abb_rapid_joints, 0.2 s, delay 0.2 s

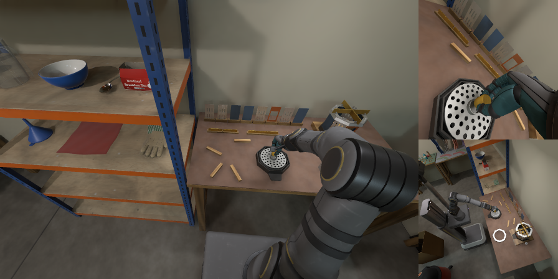R joints 27 20 12 114 31 14 -47, 519 -90 75, 0 0 -100, 100 2 0, 17, tips 13 24 105, 18 54 106, 4 54 105. Torso joints 515. Base. Camera 19 165 667, 68 6 -73, 9 -100 0
MoveAbsJ [27.4,20.1,12.1,113.6,31.4,13.5,-46.9], vmax, fine, tool0;
g_MoveTo 17.4;
Set_thumb [12.8,24.1,104.6];
Set_index [18.0,54.1,105.6];
Set_middle [3.5,54.1,105.5];
Set_torso [515.4];
Set_base [0.0,0.0,0.0];

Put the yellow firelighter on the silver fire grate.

MoveAbsJ [26.9,20.3,11.4,113.6,32.3,13.3,-47.8], vmax, fine, tool0;
g_MoveTo 2.3;
Set_thumb [12.8,31.3,102.8];
Set_index [17.6,50.0,103.8];
Set_middle [3.1,50.3,104.3];
Set_base [0.0,0.1,0.0];
